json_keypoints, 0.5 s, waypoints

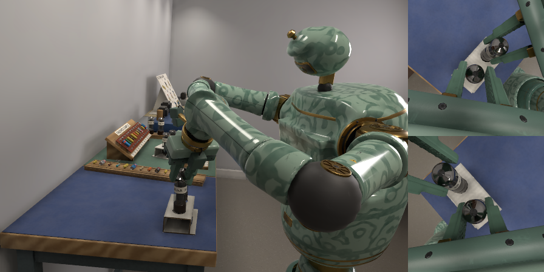R 483 29 105, 30 35 -89, 77 -64 1, 29. L 495 87 139, 17 -50 -85, -94 -34 1, 30. Base. Camera 561 806 421, -15 -96 -24, -99 14 8
{"right": {"points": [447.7, -12.4, 211.8, 464.3, 44.9, 104.8, 502.4, 13.4, 105.3]}, "left": {"points": [474.5, 147.1, 240.7, 471.4, 78.7, 139.1, 518.1, 95.6, 138.4]}, "base": [0.0, 0.0, 0.000]}

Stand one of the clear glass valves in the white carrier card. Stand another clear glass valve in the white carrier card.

{"right": {"points": [446.9, -12.2, 201.4, 465.8, 43.2, 94.5, 499.3, 15.5, 94.8]}, "left": {"points": [474.5, 147.1, 230.6, 474.2, 79.8, 128.9, 515.1, 94.7, 128.3]}}
